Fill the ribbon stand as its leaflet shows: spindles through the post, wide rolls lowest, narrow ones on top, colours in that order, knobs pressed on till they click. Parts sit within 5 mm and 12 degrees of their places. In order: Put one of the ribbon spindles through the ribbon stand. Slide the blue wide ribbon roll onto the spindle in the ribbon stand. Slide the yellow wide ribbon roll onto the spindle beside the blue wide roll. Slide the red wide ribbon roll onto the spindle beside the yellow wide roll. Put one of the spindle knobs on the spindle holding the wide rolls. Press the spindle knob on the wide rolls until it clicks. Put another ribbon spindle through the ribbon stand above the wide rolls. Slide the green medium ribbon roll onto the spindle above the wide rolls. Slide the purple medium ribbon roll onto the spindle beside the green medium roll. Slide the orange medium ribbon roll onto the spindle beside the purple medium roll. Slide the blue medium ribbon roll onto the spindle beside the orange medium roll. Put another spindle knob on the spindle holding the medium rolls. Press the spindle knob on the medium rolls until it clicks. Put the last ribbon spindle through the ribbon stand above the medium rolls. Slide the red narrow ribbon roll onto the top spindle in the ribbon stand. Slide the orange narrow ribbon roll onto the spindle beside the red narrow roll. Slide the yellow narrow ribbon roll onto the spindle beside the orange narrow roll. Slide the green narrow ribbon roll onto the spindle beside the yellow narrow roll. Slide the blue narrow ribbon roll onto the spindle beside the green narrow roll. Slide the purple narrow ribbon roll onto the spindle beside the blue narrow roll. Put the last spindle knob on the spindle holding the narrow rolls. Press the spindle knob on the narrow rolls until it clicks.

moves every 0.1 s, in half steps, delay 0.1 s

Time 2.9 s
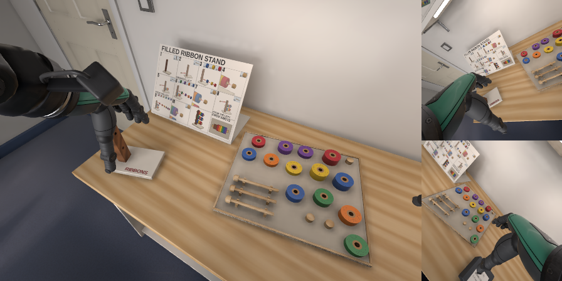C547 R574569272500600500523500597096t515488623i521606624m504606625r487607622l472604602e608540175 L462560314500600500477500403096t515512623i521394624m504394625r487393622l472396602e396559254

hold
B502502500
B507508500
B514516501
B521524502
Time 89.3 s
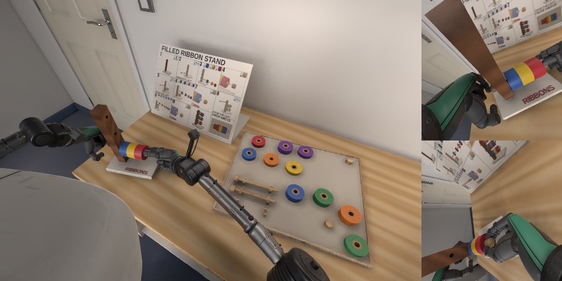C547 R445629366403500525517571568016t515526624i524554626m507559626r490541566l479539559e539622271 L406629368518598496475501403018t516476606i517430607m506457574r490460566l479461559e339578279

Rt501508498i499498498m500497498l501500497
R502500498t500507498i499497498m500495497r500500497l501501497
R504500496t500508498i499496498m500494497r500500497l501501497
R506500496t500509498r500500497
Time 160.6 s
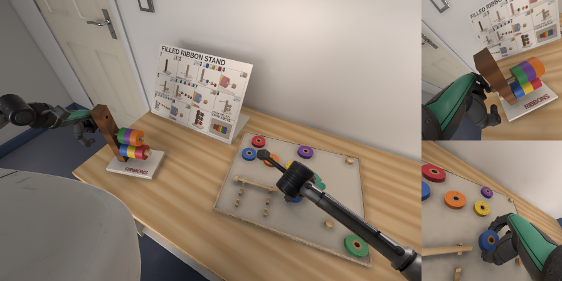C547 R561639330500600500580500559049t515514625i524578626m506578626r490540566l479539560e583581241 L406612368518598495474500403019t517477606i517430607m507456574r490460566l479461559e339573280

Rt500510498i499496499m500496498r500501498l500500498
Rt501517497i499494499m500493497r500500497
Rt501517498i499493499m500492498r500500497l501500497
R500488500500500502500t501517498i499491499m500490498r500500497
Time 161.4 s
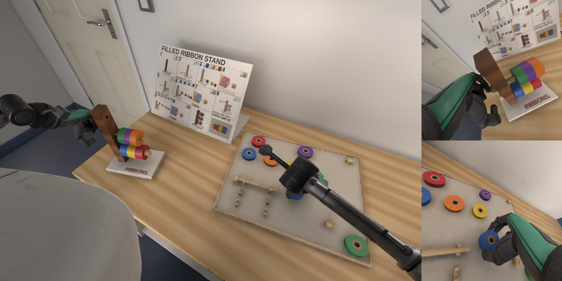C547 R560631330494600502580504559045t515516624i524576625m506576625r490540560l479540554e584579239 L406612368518598495474500403019t517477606i517429607m507456574r490460566l479461559e339573280

R437450519506502534500
R417474526506502538500
R410486530506502538500r500501498l500501498e492500532 Li500501500
R408488530508502538500
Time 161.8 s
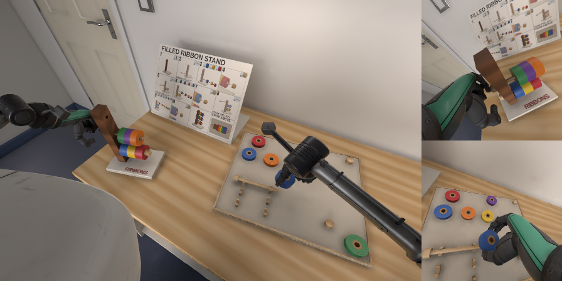C547 R546622334471596506578520559045t515516624i524576625m506576625r490541558l479540553e583579244 L406612368518598495474500403019t517477606i517429607m507456574r490460566l479461559e339573280

R409488528508502538500
R407490526508502540500t500518497r499501499l500501499
R407490528508502540500
R406490530508502538500
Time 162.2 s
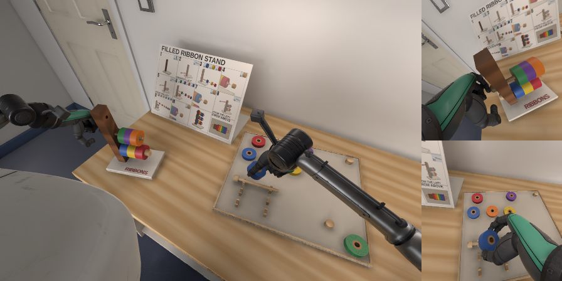C547 R526620341447584512572537559045t515516624i524576625m506576625r490542556l478541551e580581250 L406612368518598495474500403019t517477606i517430607m507456574r490460566l479461559e339572280

R406488530508502538500e484516533
R407488528508502538500e484516531 Li500500501
R407490528508502538500e482520531
R407492528508502540500e478526533
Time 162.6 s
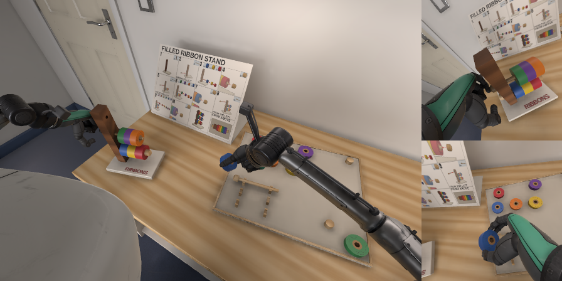C547 R507617347428567517561551561045t515516624i524576625m506576625r490542556l478542551e577585257 L406612368518598495474500403019t517477606i517430608m507456574r490460566l479461559e339573280

R407492528508502540500
R407490528508502538500
R407490528508502538500
R404490529508504538500
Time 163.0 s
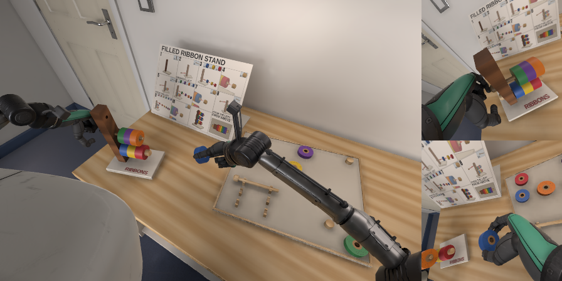C547 R487614353413544521547562563045t515516624i524576625m506576625r490542556l478542551e571591264 L406612368518598495474500403019t517477606i517430608m507456574r490460566l479461559e339573280

R404492529508504538500e458538534 Li500500499
R407492528508502538500e456536534
R413492524508502536500
R423494520507502530500
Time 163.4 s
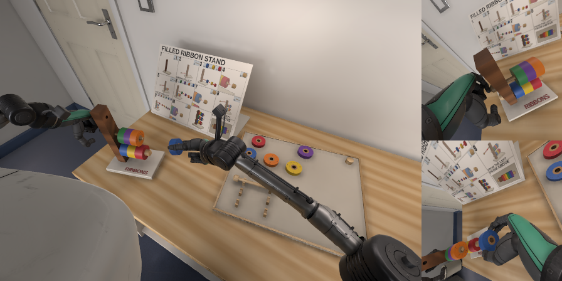C547 R468612359405518524530569566045t515516624i524576625m506576625r490542556l478542551e562599271 L406612368518598495474500403019t517477606i517430607m507456574r490460566l479461559e339573280

R437494519505502524500
R449496516505502518500t502518497r500501500
R461498510504502510500
R474498507
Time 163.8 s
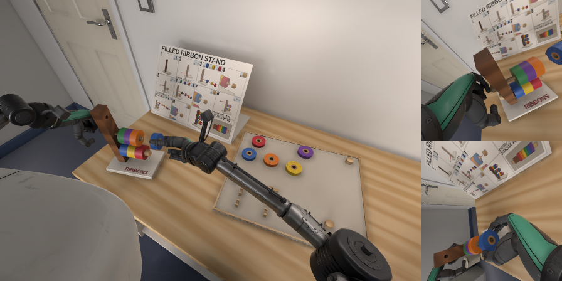C547 R456611363403504525520571568045t515516624i524576625m506576625r490542556l478542550e556604274 L406612368518598495474500403019t517477606i517430607m507456574r490460566l479461559e339573280

R490500504500500502500
R498500500
hold
hold
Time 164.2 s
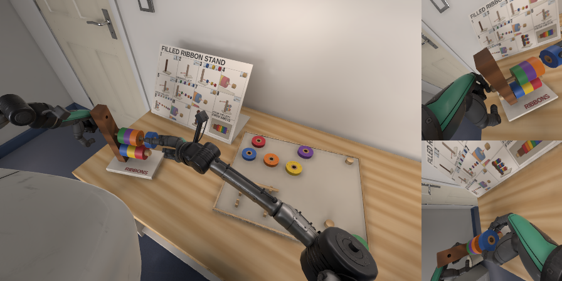C547 R453611364403501526519571568045t515516624i524576625m506576625r490543556l478542550e553605275 L406612368518598495474500403019t517477606i517430607m507456574r490460566l479461559e339573280

hold
R494502502502502502500
R488502503502502506500e492506504
R484504505502502508500e490508504 Li500499501
R484500505502502508500
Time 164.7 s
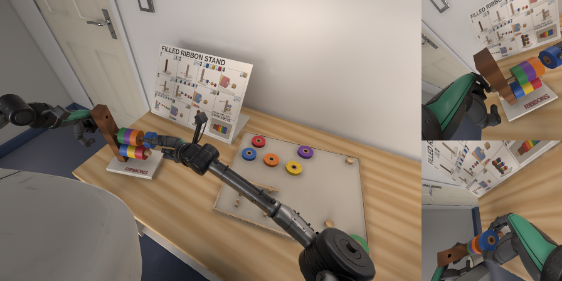C547 R452611364404498527518571568045t515516624i524576625m506576625r490543556l478542550e552606276 L406612368518598495474500403019t517477606i517430607m507456574r490460566l479461559e339573280

R486502503
R490498504502500502500
R492498502
R490498502
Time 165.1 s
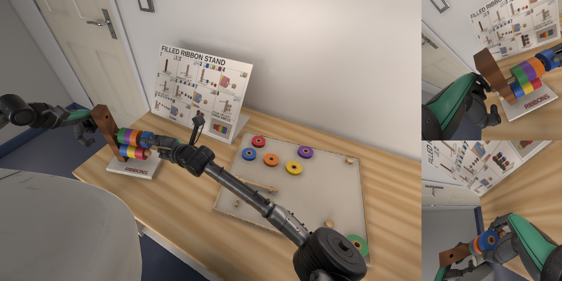C547 R449611365404495527516571569045t515516624i524576625m506576625r490543556l478542550e550608276 L406612368518598495474500403019t517477606i517429608m507456574r490460566l479461559e339573280

R484498503 Li499500500
R478498505
R474498507 Li500501499
R472498509
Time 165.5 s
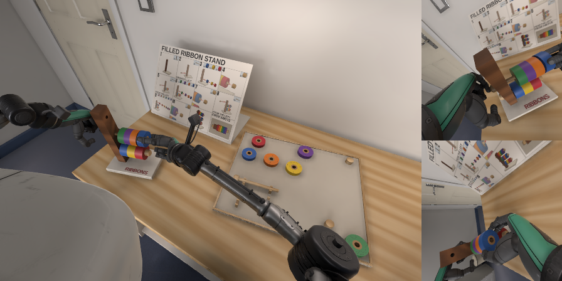C547 R445611366404495527516571569045t515516624i524576625m506576625r490543556l478542550e547609278 L406612368518598495474500403019t517477606i517429608m507456574r490460566l479461559e339573280

R474498507
R480498505
R488500501
hold
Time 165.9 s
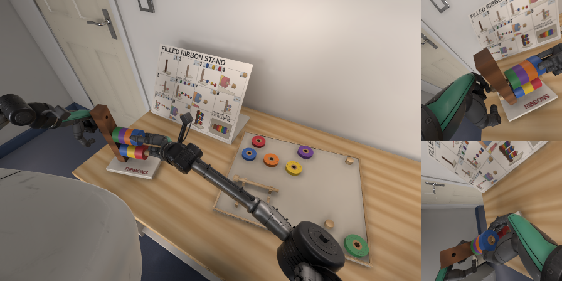C547 R440611368404495527516571569045t515516624i524576625m506576625r490543556l478542550e543609280 L406612368518598495474500403019t517477606i517430607m507456574r490460566l479461559e339573280

hold
hold
Rt501509499i500496500m500496499
Rt500499500i500499500m500499500
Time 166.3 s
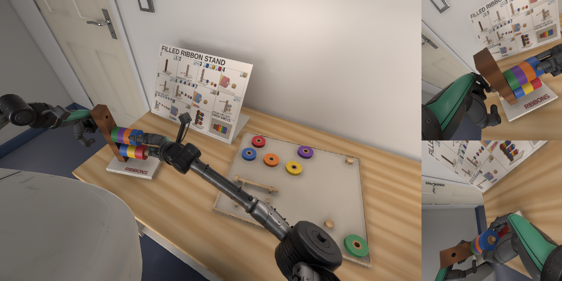C547 R440611368404495527516571569045t515516624i524576625m506576625r490543556l478542550e543609280 L406612368518598495474500403019t517477606i517430607m507456574r490460566l479461559e339573280

Ri500501500m500501500
Rt500499500i500502500m500502500
Rt500499500i500503500m500502500
Rt500498500i500503500m500503500
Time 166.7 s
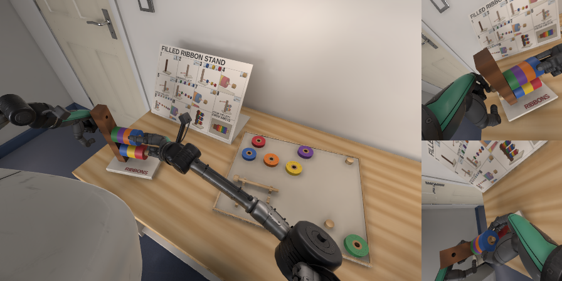C547 R440611368404495527516571569049t515514625i524577625m506578625r490543556l478542550e543609280 L406612368518598495474500403019t517477606i517430607m507456574r490460566l479461559e339573280

Rt500496500i500504500m500505500r500498503l500499503
Rt500497500r500497504
Rr500500505l501498506 Li500500501
Ri499501500r500500504l501499503
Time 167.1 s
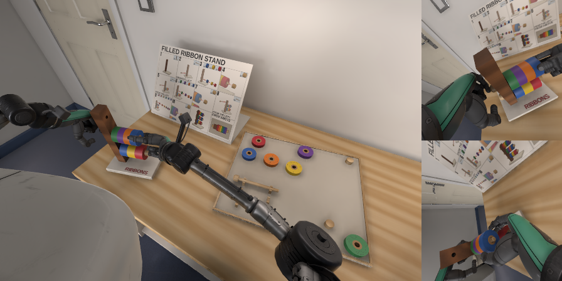C547 R440611368404495527516571569057t515511625i524582625m506583625r490541559l478541553e543609280 L406612368518598495474500403019t517477606i517430607m507456574r490460566l479461559e339573280

Rr500500502
Rr500500502l500500502
Rr500500502
Rt500501500r500500502
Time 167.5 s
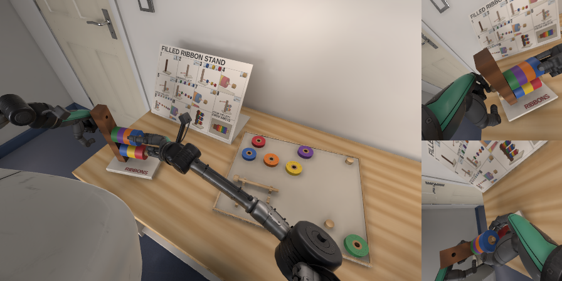C547 R440611368404495527516571569058t515510625i523582625m506583625r490541563l478540557e543609280 L406612368518598495474500403019t517477606i517430608m507456574r490460566l479461559e339573280

R512498497r500500502l500500502 Li500500499
R530498491498500498500e529490489
R557498483496502494500r500499501l501500501e549482480
R581498474495502488500r500499501e568476467
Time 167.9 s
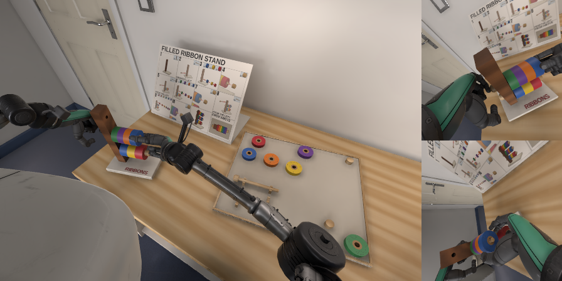C547 R444611366404497527517571568057t515511625i523582625m506583625r490541565l478539559e548608278 L406612368518598495474500403019t517477606i517430607m507456574r490460566l479461559e339573280

R600500463491504482500e578468458
R606500455487506473500e580460456
R606502451483506469500e574452456
R606502451484506465500
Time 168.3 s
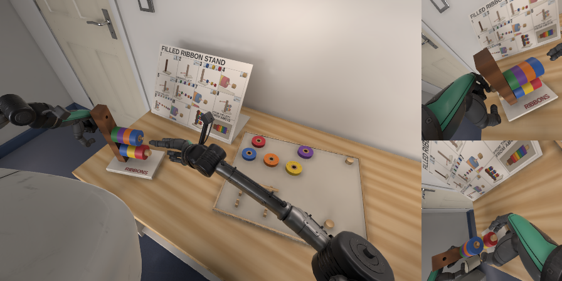C547 R464611359406512531530572562057t515511625i523582625m506583625r490540566l479539559e563600269 L406612368518598495474500403019t517477606i517429607m507456574r490460566l479461559e339573280

R606502451482506465500
R607502449482506465500 Li500500501
R606502451482506465500
R606502451482506463500e540452452
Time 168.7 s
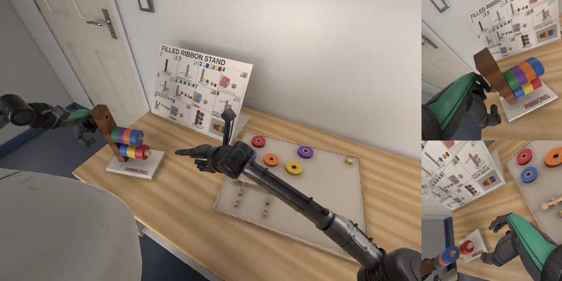C547 R485613349413537532549570552057t515511625i523582625m506583625r490540566l479539559e574592259 L406612368518598495474500403019t517477606i517429608m507456574r490460566l479461559e339573280

R604504451482506463500e534454454
R604504451482506463500e530460453
R604504451482506465500e526468451
R604502451482508465500e522470453 Li500500499
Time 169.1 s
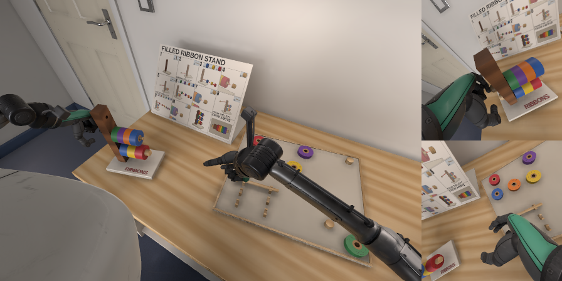C547 R504614340425558530566563542057t515511625i523582625m506583625r490540566l479539559e579585252 L406612368518598495474500403019t517477606i517429608m507456574r490460566l479461559e339573280

R604502453482508465500
R604504453482506463500
R604504453482506463500
R604504451482508463500
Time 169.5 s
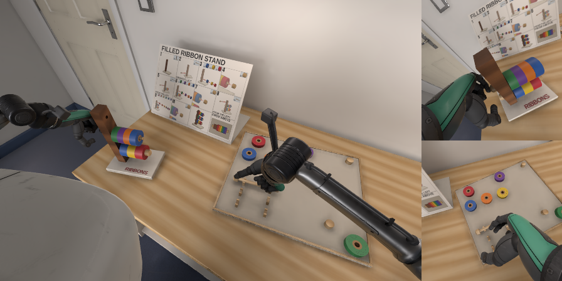C547 R528616329445580524582548530057t515511625i523582625m506583625r490540566l479539559e584579240 L406612368518598495474500403019t517477606i517429607m507456574r490460566l479461559e339573280

R604506451482508463500
R604506453482506465500
R604506453482506465500
R604506453482508463500
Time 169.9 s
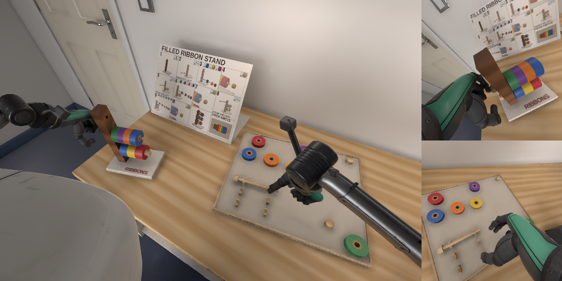C547 R550617318467593516593530521057t515511625i523582625m506583625r490540566l479539559e585576231 L406612368518598495474500403019t517477606i517429607m507456574r490460566l479461559e339573280

R600508455482508463500
R596510457482508467500
R582520464485506471500 Li500500501
R559534473489504477500
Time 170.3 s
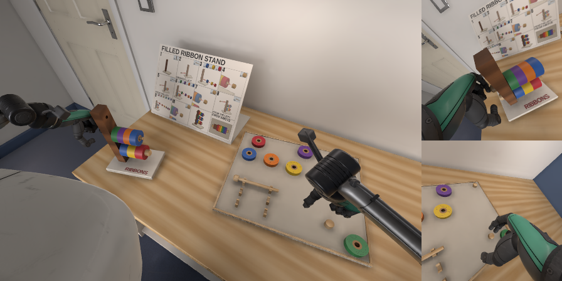C547 R571619309489599505599510514057t515511625i523582625m506583625r490540566l479539559e586575225 L406612368518598495474500403019t517477606i517429607m507456574r490460566l479461559e339573280

R533542484493502484500
R514540491496502490500
R504528498
R500514500
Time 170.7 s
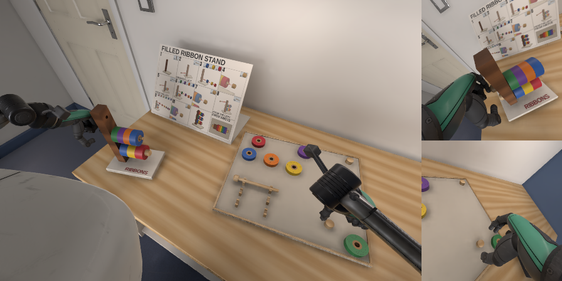C547 R577627306500600501599500512057t515511625i523582625m506583625r490540566l479539559e586576224 L406612368518598495474500403019t517477606i517429608m507456574r490460566l479461559e339573280

Li500501499
hold
hold
hold
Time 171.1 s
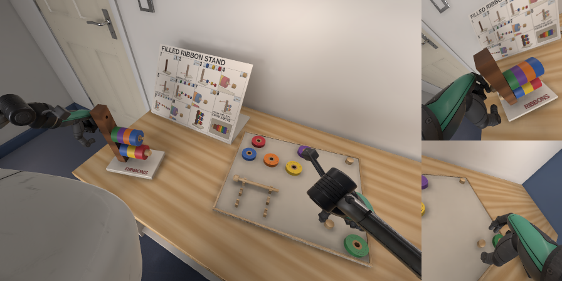C547 R577628306500600501599500512057t515511625i523582625m506583625r490540566l479539559e586576224 L406612368518598495474500403018t517477606i517430607m507456574r490460566l479461559e339573280

R500516500t500505500i500495500m501494500
R500532498t500511500i500489500m501489500
R500544498t500505500i500498500m500498500
R502542500t501517497i500492499m499493498r500500498l500500498 Li500499500
R500536500t500502500i500496500m500496500r500501500l500499500
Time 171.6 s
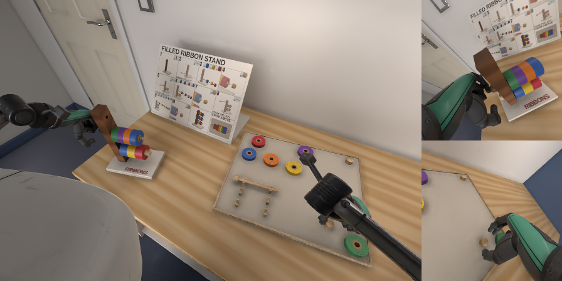C547 R577635306500600501599500512042t515519625i523576626m506577625r490540566l479539559e586577224 L406612368518598495474500403018t517477606i517430607m507456574r490460566l479461559e339573280

R500524500t500504499m500496499r500500501
R500512500t501514496i499491498m500491498r500500498l500500499
R500504498t499498501i501500500m500500501r500500501l500500501
Ri501502500m500502501r500500501
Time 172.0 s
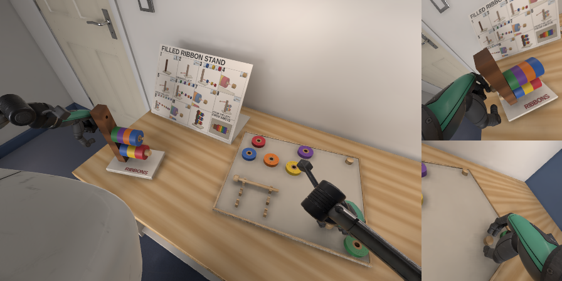C547 R578639306500600501599500512026t516529623i523569625m506569624r490540565l479539559e586578225 L406612368518598495474500403019t517477606i517429607m507456574r490460566l479461559e339573280

hold
Rm500501500 Li500500501
Rt500507499i500496500m500496500
hold
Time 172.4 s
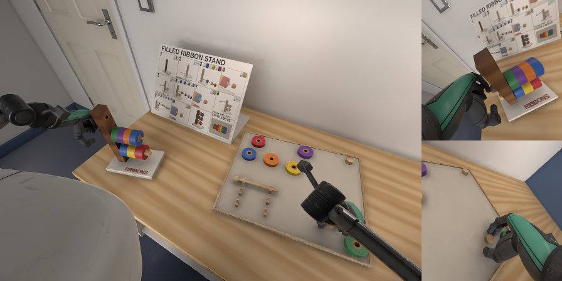C547 R578639305500600501599500512031t515524625i524570625m506570625r490540566l478539560e585578224 L406612368518598495474500403019t517477606i517429608m507456574r490460566l479461559e339573280

Ri500496500m500495500
Rt500503500i500496500m500496500
Ri500496500m500496500
Rt500502500i500496500m500495500 Li500501499
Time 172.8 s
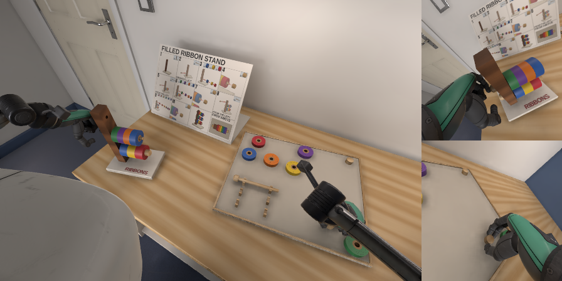C547 R578639305500600501599500512019t515530624i524564625m506564625r490540566l478539560e585578224 L406612368518598495474500403019t517477606i517429608m507456574r490460566l479461559e339573280

Rt500503500i500496500m500495500
Rt500499500i500496500m501500500
Rt501503499i499499500m500499499
Rt501512496i499496498m500495497r500500497l501501498
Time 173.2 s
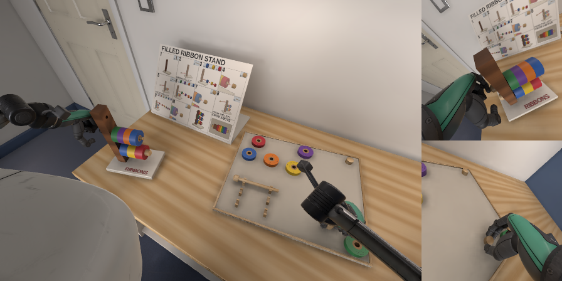C547 R578639305500600501599500512017t515530624i524561626m507562625r490540566l478539560e585578224 L406612368518598495474500403019t517477606i517430607m507456574r490460566l479461559e339573280

Rt502516495i499495498m499493497
Ri499494498r500500497l501500497
R500488500t501512497r500500497l501500497
R500466500i498493498r500500497 Li500499500
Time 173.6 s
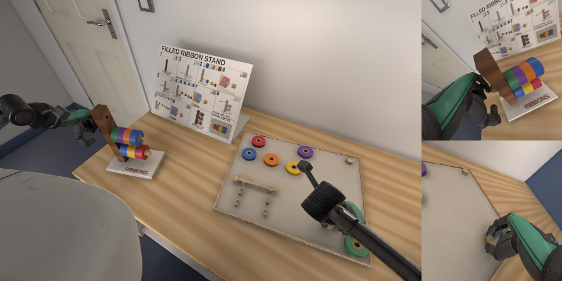C547 R578639305500600501599500512014t515533623i524562625m506561624r490540563l479539557e586578224 L406612368518598495474500403019t517477606i517430607m507456574r490460566l479461559e339573280

R494440504500500502500r500500497l500500498
R482422509502500506500r500500497l500500498
R459428520507496514500e502486510
R430452533513494525500t501514496m500494498r500501497l500501498e501488520
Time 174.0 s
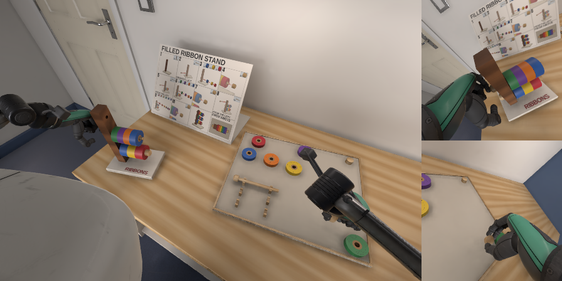C547 R573625307495600503599504513014t515532624i523562625m506561624r490540559l479539554e586576225 L406612368518598495474500403019t517477606i517429607m507456574r490460566l479461559e339573280

R408474542514492533500i499492498m500493498l500501498e498498534
R400486545514492535500t501515495i499492497 Li500501501
R402490545516492535500t502517494i499490497m500492497r499501499l500501499
R402490545516492535500t502518493m500491496l500501499
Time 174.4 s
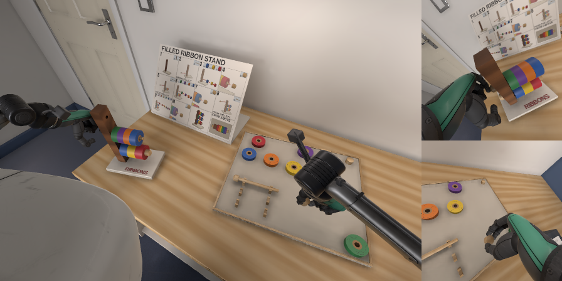C547 R554621317473595513595524520014t515533624i524561625m506561625r490541557l478541552e585576232 L406612368518598495474500403019t517477606i517430608m507456574r490460566l479461559e339573280

R402490545516492535500r500501499
R402490545518492535500r500502499
R402490545518494537500 Li500500499
R400490545518492537500
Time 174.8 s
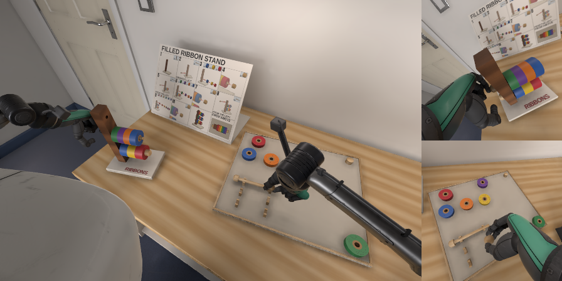C547 R533619327450584522586543528013t515533623i525561625m506561625r490543556l478541551e584579240 L406612368518598495474500403019t517477606i517430608m507456574r490460566l479461559e339573280

R402490547516492535500
R402492547518492535500e486518539
R400492547518492535500e484518541
R400490545518492535500
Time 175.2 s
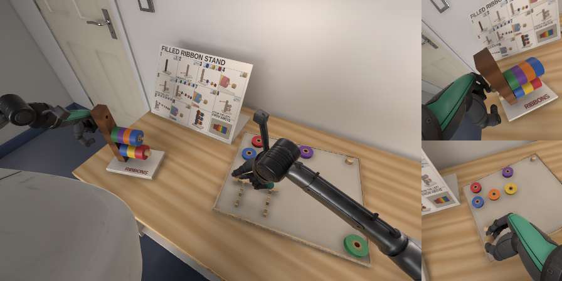C547 R512617337431567527572558539013t515533623i525561625m506561625r490543556l478541551e581583249 L406612368518598495474500403019t517477606i517430608m507456574r490460566l479461559e339573280

R400492545516492535500
R400492547518492535500
R400494547518492535500
R400492547518494535500e464538544
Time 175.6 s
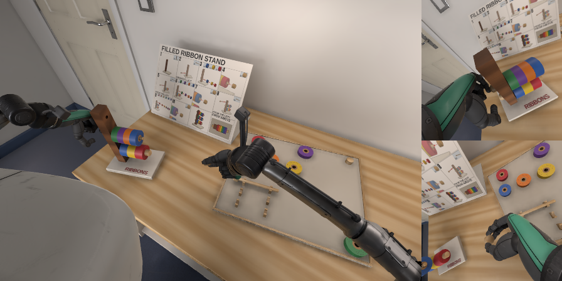C547 R491614346416545529554568550013t515533623i525561625m506561625r490543556l478541551e575590258 L406612368518598495474500403019t517477606i517430607m507456574r490460566l479461559e339573280

R400492547518494535500e458538546
R400492547518494535500e452540546
R402494545516492535500t501517494i497490496e448544544
R408496544516494533500e446544539
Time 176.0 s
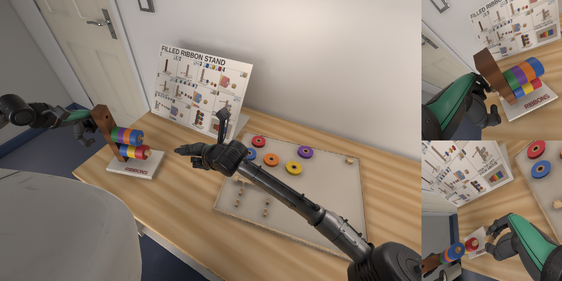C547 R470612356406521529534572560013t515533623i524561625m506561625r490543556l478541551e565598268 L406612368518598495474500403019t517477606i517430607m507456574r490460566l479461559e339573280

R418496538515494527500
R432498533513496523500 Li500499500
R447496525509498516500
R461500516
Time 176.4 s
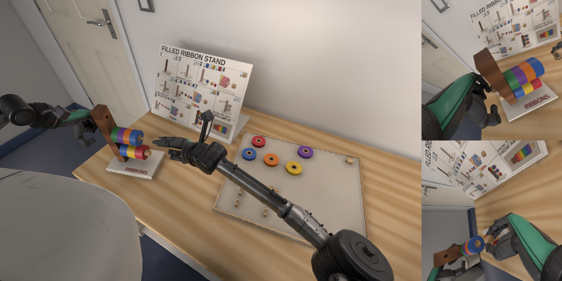C547 R457611362404504526521571567013t514533623i523561625m506561625r490543556l478541551e558603273 L406612368518598495474500403019t517477606i517429607m507456574r490460566l479461559e339573280

R476500509502500502500
hold
R498500500
Li500501500
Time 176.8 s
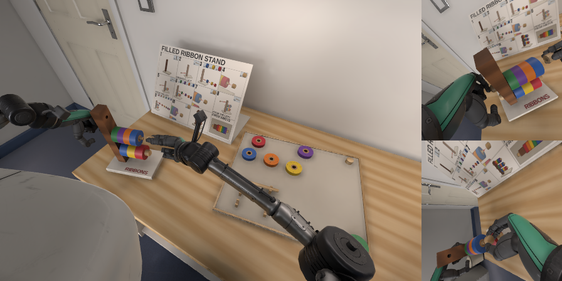C547 R452610364403502526519571568013t514533623i523561625m506561625r490543556l478541551e553606276 L406612368518598495474500403019t517477606i517429607m507456574r490460566l479461559e339573280

hold
hold
R492502502502498504500
R486502503502496506500
R484502503502496506500 Li500500501
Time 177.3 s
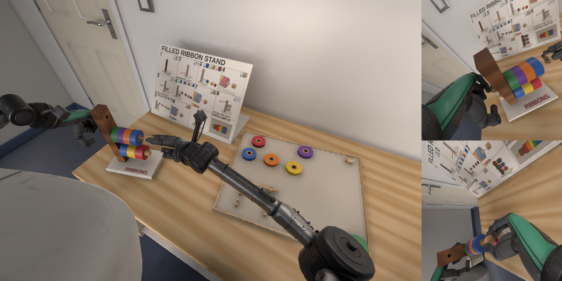C547 R451611364403500525518571569013t514533623i523561625m506561625r490543556l478541551e552606276 L406612368518598495474500403019t517477606i517430607m507456574r490460566l479461559e339573280

R488500503502496504500
R492500500
hold
hold
